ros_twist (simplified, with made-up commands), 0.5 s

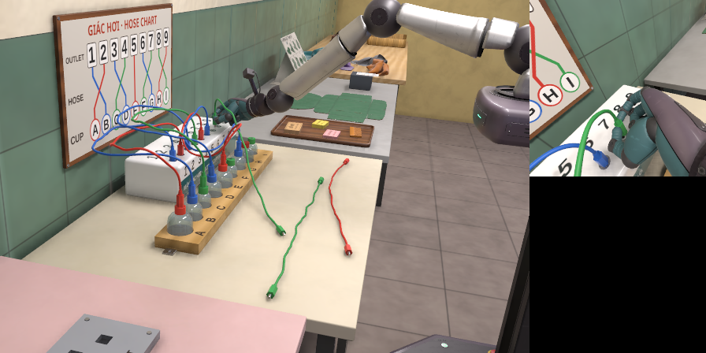R 866 -146 132, 78 27 -56, 37 -93 6, 2, tips 17 34 106, 19 58 107, 6 45 62, -11 44 55, -22 42 50. Base. Camera 368 1385 566, 19 -92 -35, -97 -23 6

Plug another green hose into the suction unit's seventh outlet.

twist: {linear: {x: 0.009, y: 0.003, z: -0.010}, angular: {x: 0.00, y: -0.12, z: 0.00}}
gripper: {position: 0.000}
thumb: {thumb_x: 0.000, thumb_y: 0.000, thumb_z: 0.000}
index: {index_x: 0.000, index_y: 0.000, index_z: 0.000}
middle: {middle_x: 0.000, middle_y: 0.000, middle_z: 0.000}
ring: {ring_x: 0.000, ring_y: 0.000, ring_z: 0.000}
little: {little_x: 0.000, little_y: 0.000, little_z: 0.000}
cmd_vel: {linear: {x: 0.000, y: 0.000}, angular: {z: 0.000}}
